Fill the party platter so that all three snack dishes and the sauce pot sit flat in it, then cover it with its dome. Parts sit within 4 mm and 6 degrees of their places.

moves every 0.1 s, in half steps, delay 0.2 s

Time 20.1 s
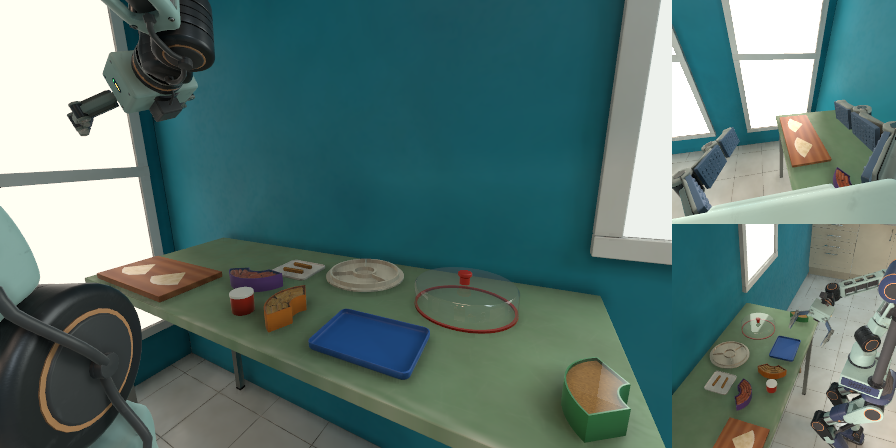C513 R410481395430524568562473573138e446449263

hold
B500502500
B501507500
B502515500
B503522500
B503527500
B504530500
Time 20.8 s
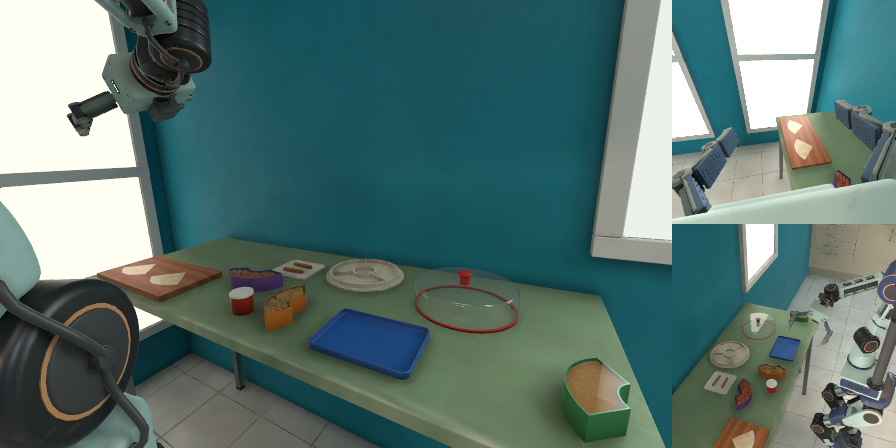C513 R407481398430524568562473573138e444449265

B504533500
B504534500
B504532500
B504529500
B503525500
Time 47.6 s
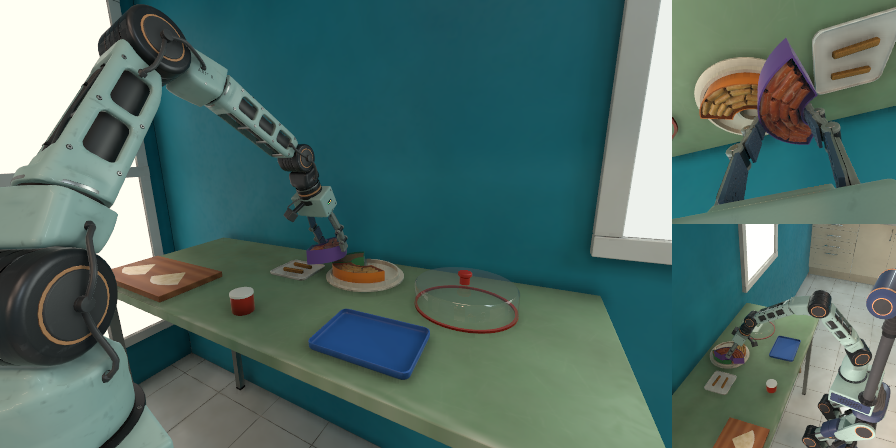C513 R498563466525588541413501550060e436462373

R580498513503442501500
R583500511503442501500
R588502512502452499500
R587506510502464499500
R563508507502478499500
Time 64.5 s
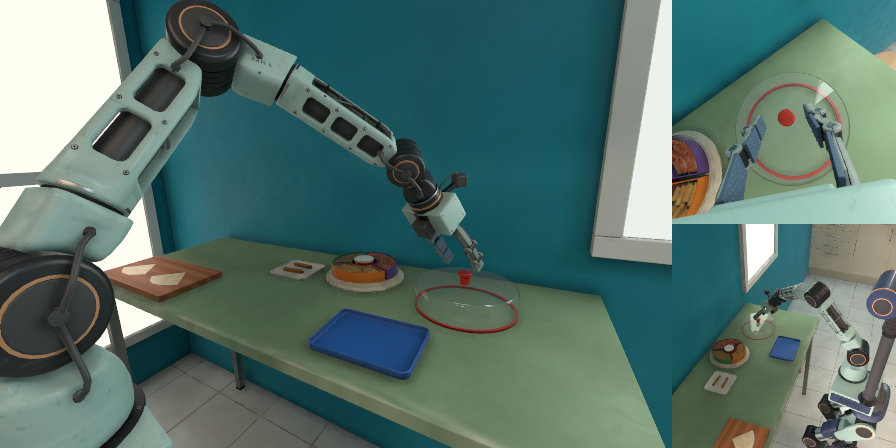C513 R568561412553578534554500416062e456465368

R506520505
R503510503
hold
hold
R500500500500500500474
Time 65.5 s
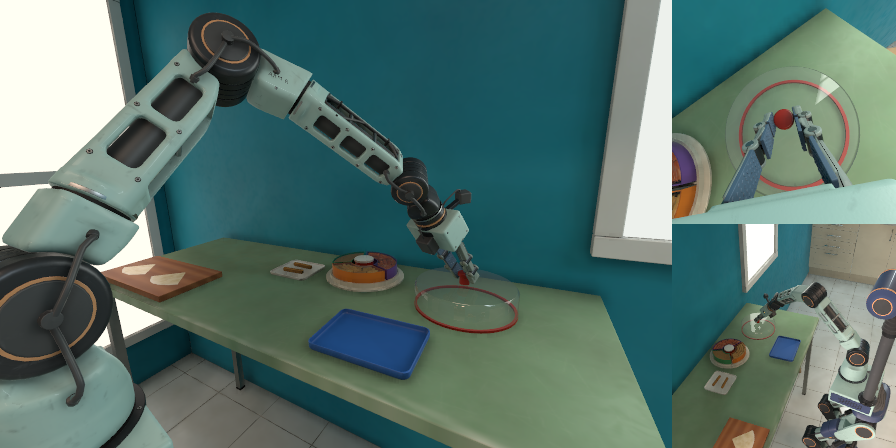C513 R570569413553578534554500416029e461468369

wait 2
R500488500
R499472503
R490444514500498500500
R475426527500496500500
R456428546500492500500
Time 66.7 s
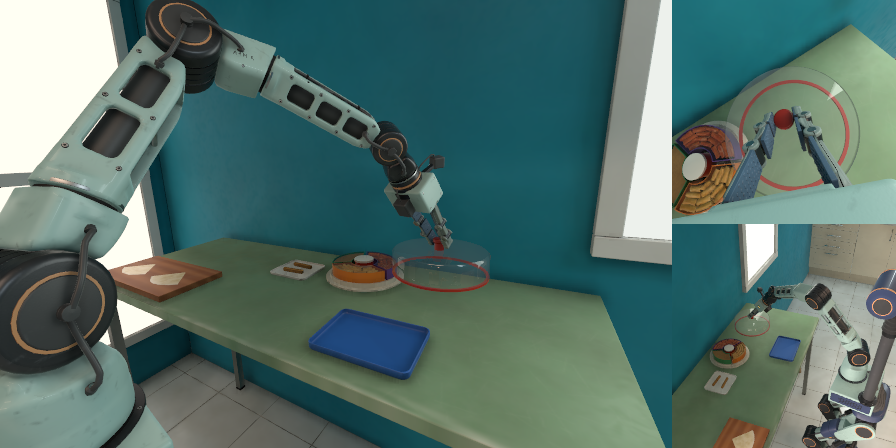C513 R557551427549578539562500422028e447462370

R424494577500480500500
R422494579500480500500
R424496577500480500500
R423496575503480501500
R428498569502484499500
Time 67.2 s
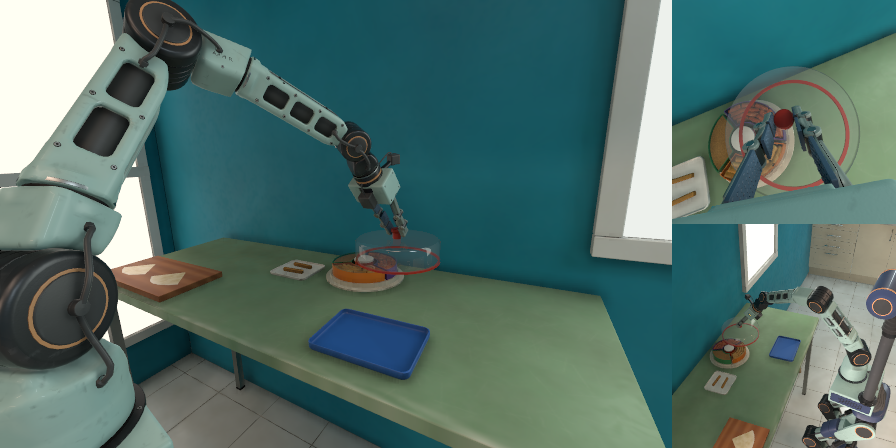C513 R536549448541578547576499435028e439461371

R436500562500488500500
R457508543500492500500
R480510523
R492510509
R499508503
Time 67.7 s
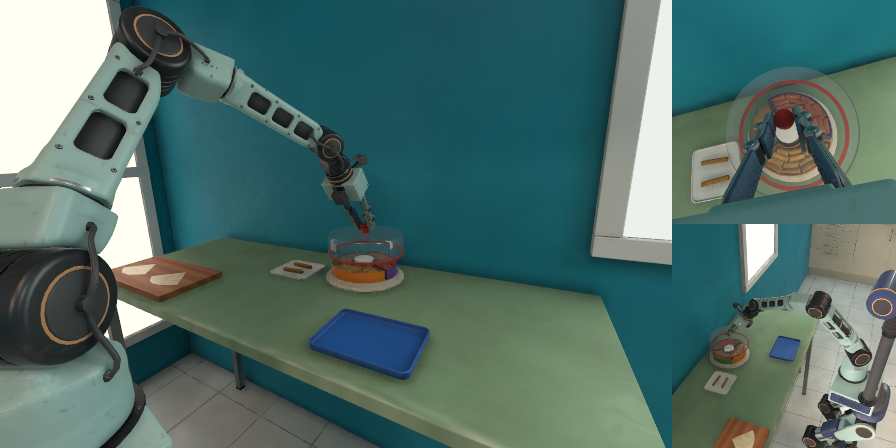C513 R519549465535578552584499445028e433463375

R501506497
hold
hold
hold
R500514500
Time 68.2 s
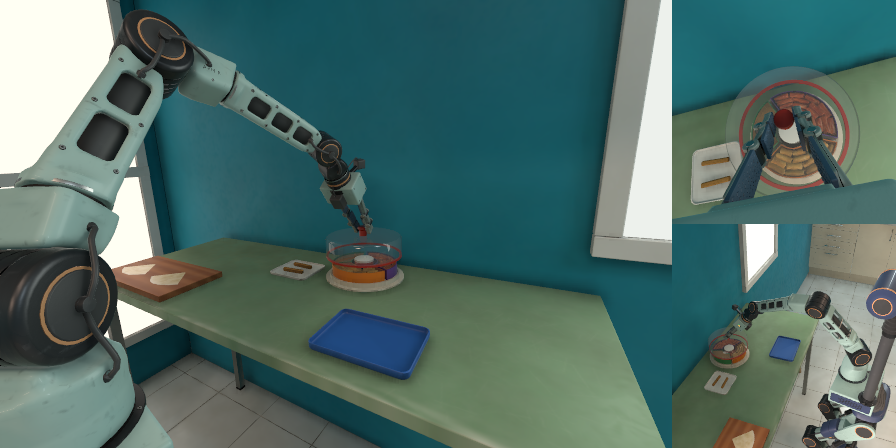C513 R518551466534578553584500446028e433464375

R502530499
R502544499
R501548497
R498546501
R500540500
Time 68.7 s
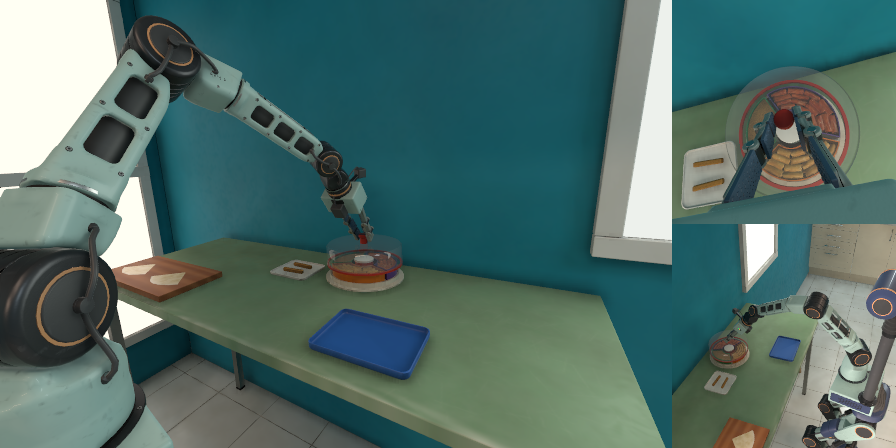C513 R519558466534578553584500446028e435465376

R499528498
R499516498
R500506500
hold
hold
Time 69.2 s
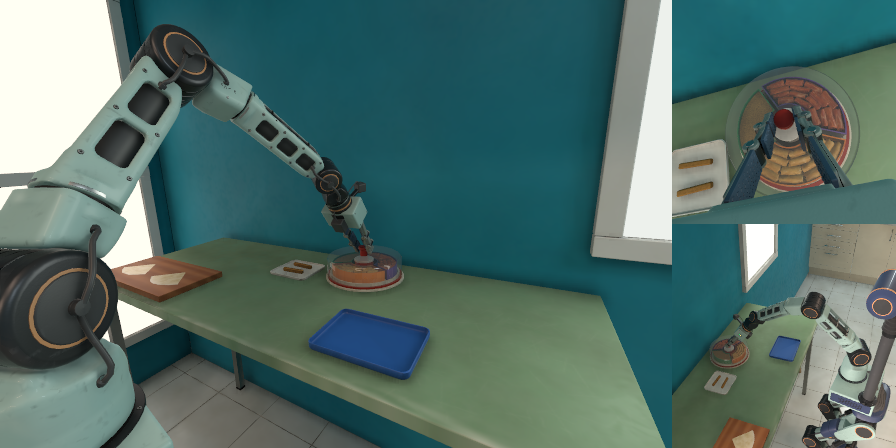C513 R518567466534578553584500446028e439467378

R500502500500500500519
hold
hold
hold
hold
hold
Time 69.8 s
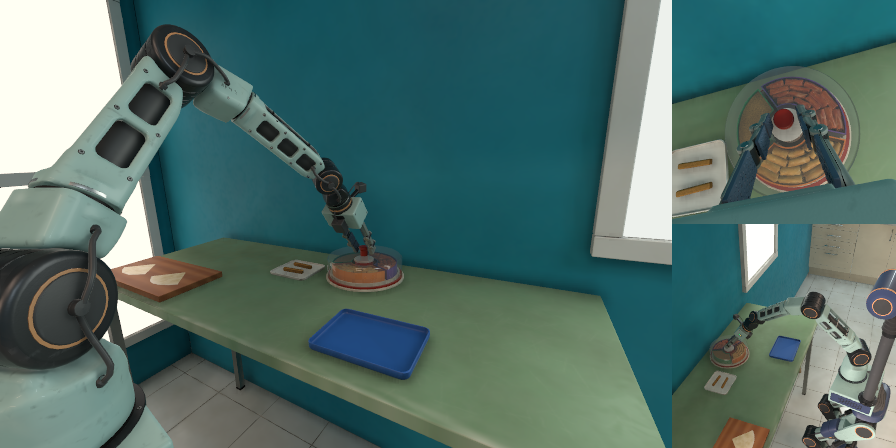C513 R519567466534578553584500446046e439467378

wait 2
R497490497
R495474491
R486448477
R475428462
R463422444
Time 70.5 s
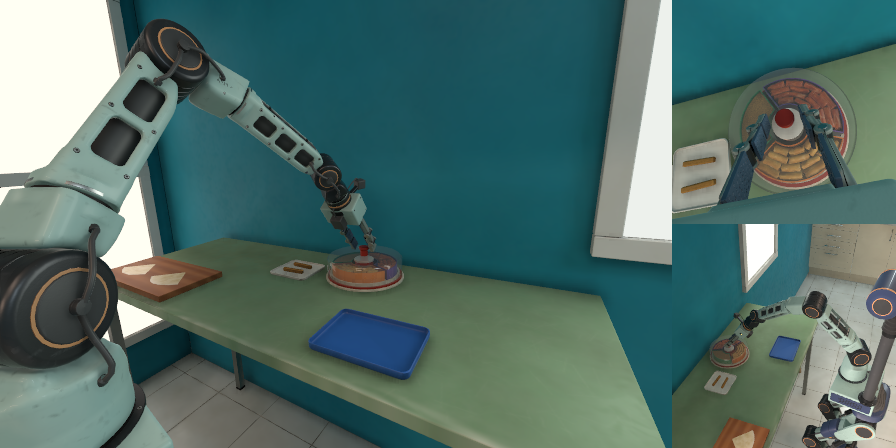C513 R518563465535577553584500446047e438466377

R457430432
R453442425
R451450425
R462464439
R475480462
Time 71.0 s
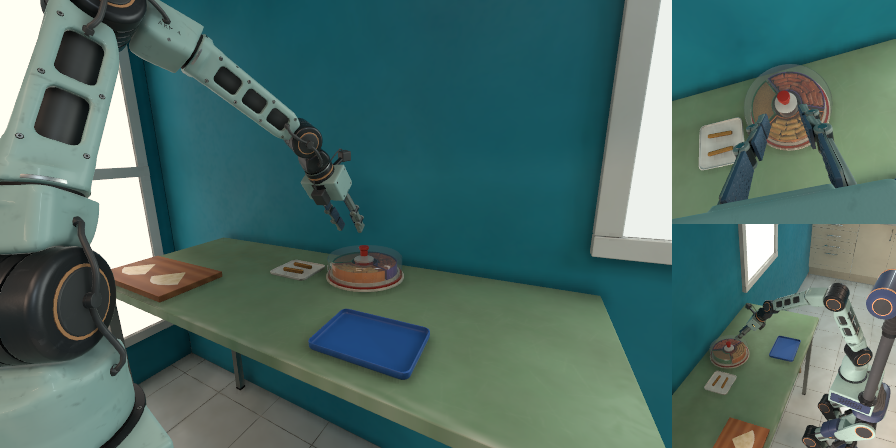C513 R507544448535577553584500446047e427452358

R488492483
R496498495
hold
hold
hold
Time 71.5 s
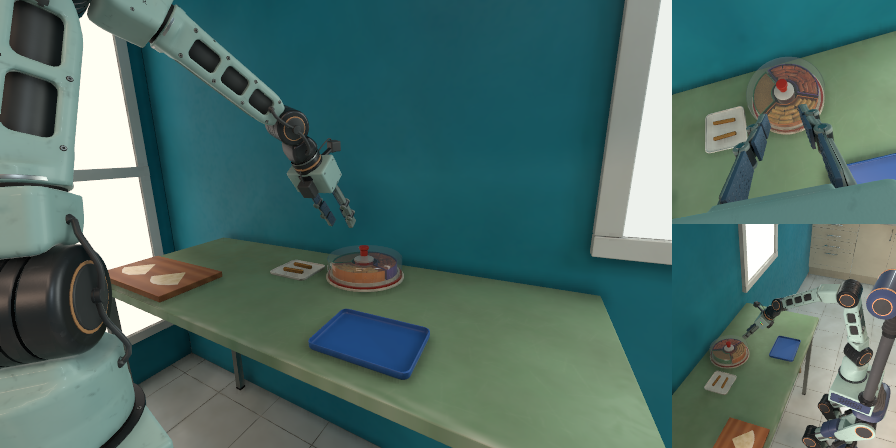C513 R502540441534577553584500446047e424447346

hold
hold
hold
hold
hold
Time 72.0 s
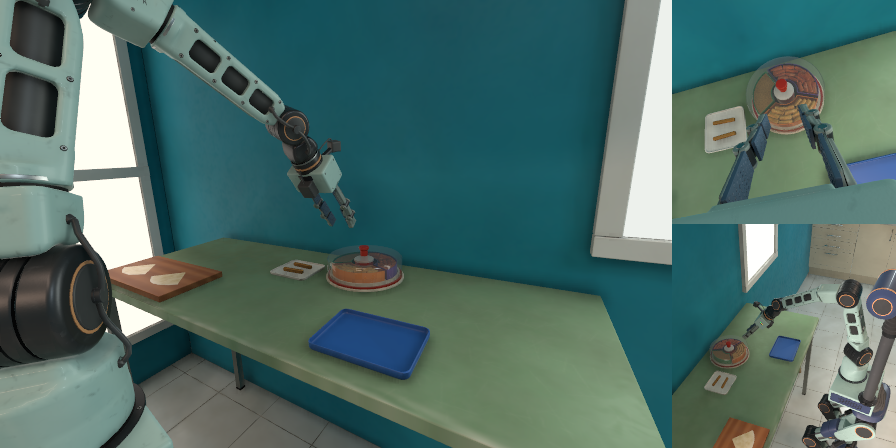C513 R502540441534578553584500446047e424447347

hold
hold
hold
hold
hold
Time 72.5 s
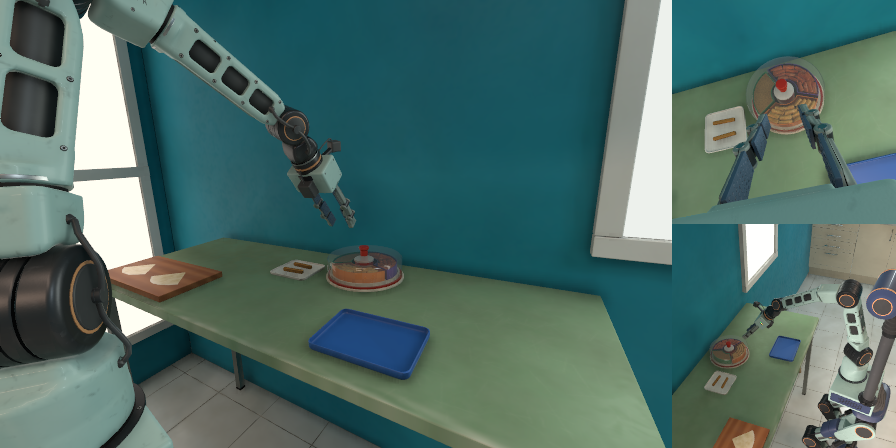C513 R502540441534578553584500446047e424447347

done
